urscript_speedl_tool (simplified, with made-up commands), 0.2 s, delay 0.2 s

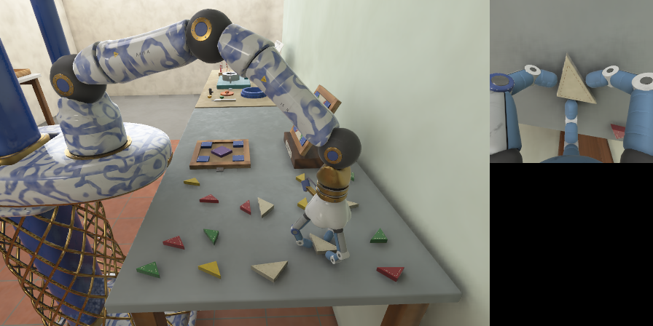R 167 466 436, 0 100 0, 98 0 -18, 41, tips 0 -28 133, 25 14 132, -25 14 133. Base. Camera 470, -1 49 87, 100 1 0

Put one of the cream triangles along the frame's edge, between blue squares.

speedl(in_tool([0.000, 0.000, 0.000, 0.00, 0.00, 0.00]), a=5)
rq_move(202)
set_thumb([0.000, -0.012, 0.000])
set_index([0.004, 0.002, 0.006])
set_middle([0.017, -0.014, 0.000])
set_base([0.000, 0.000, 0.00])
